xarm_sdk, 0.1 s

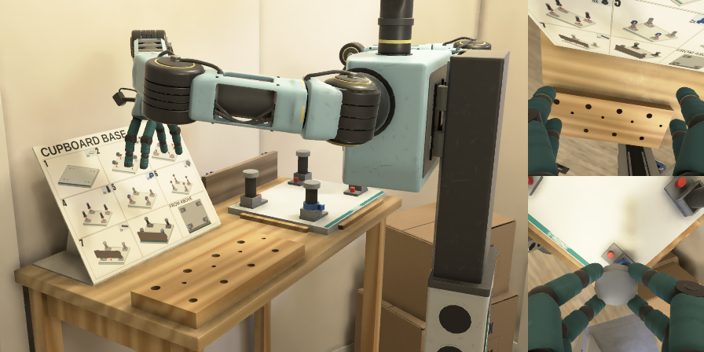R 264 -472 158, 0 1 -100, 57 -82 -1, 23, tips 19 -19 130, 19 19 130, -19 19 130, -19 -19 131. L 513 122 208, 0 0 -100, 0 -100 0, 112, tips 19 66 131, 19 -66 131, -19 -66 131, -19 66 131. Base. Camera -196 1178 512, 39 -88 -27, -92 -40 0
right.set_servo_cartesian([264.3, -471.6, 158.0, -179.7, -0.5, 34.5])
right.set_gripper_position(172)
right.move_thumb(18.9, -19.4, 129.9)
right.move_index(18.6, 19.4, 130.3)
right.move_middle(-18.6, 19.1, 130.1)
right.move_ring(-18.6, -18.7, 130.5)
left.set_servo_cartesian([513.1, 122.0, 207.7, -180.0, 0.1, 0.0])
left.set_gripper_position(850)
left.move_thumb(18.6, 66.1, 131.0)
left.move_index(18.6, -66.1, 131.0)
left.move_middle(-18.6, -66.1, 131.0)
left.move_ring(-18.6, 66.1, 131.0)
base.move(0.0, 0.0, 0.0)

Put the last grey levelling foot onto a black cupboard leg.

right.set_servo_cartesian([237.0, -513.9, 138.2, -180.1, -0.1, 52.0])
right.set_gripper_position(62)
right.move_thumb(18.5, -9.9, 126.7)
right.move_index(18.6, 2.2, 124.0)
right.move_middle(-18.6, 2.0, 123.8)
right.move_ring(-18.6, -0.8, 124.0)
left.set_servo_cartesian([513.2, 122.0, 207.7, -180.0, 0.1, 0.0])
base.move(-0.1, 0.1, 0.0)
